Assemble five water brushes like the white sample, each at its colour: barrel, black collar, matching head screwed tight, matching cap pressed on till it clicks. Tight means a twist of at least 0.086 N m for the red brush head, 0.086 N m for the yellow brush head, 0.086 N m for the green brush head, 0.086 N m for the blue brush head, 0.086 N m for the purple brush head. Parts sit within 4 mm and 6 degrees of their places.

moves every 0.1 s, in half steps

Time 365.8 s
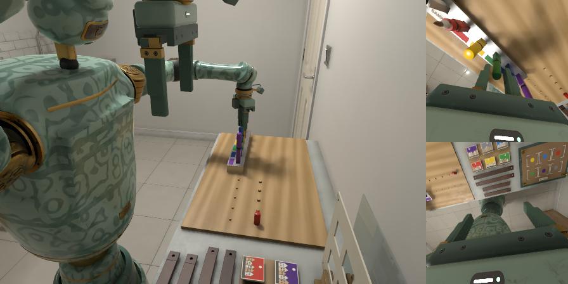C525 R486530349499600500480500402110e442500298 L530610516500600500532500405030e461554537

L500500500500500500487
hold
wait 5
L498498500
L498494500
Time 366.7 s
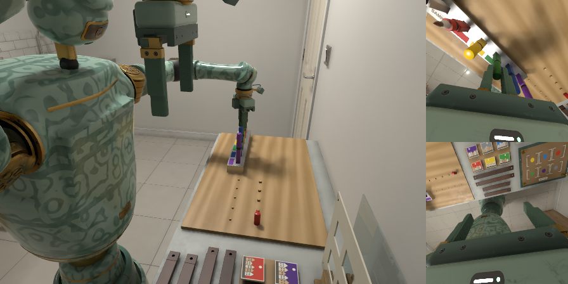C525 R486530349499600500480500402110e442500298 L530610516500600500532500405018e461554537

L500488500
hold
hold
hold
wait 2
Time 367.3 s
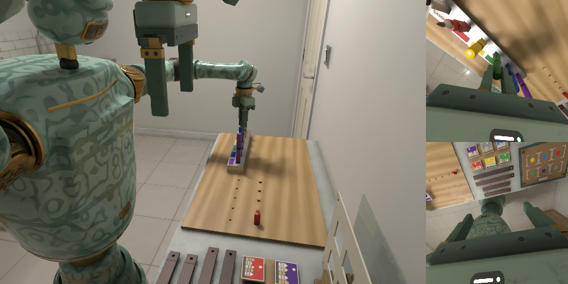C525 R486530349499600500480500402110e442500298 L530609516500600500532500405018e461554537

L498504500
L498508500
L500506500
L500502500500500498520
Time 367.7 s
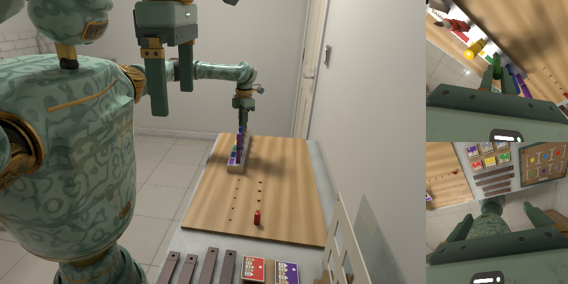C525 R486530349499600500480500402110e442500298 L530610516500600500532500405022e461554537

hold
L498500500500500500500
hold
L500492500
L500462498
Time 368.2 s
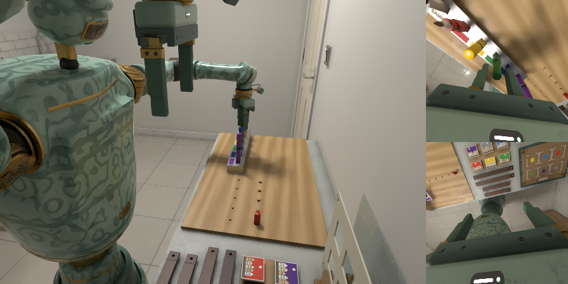C525 R486530349499600500480500402110e442500298 L530610516500600500532500405038e461554537

L497432490
L498430460
L500446428
L503472408e541498482
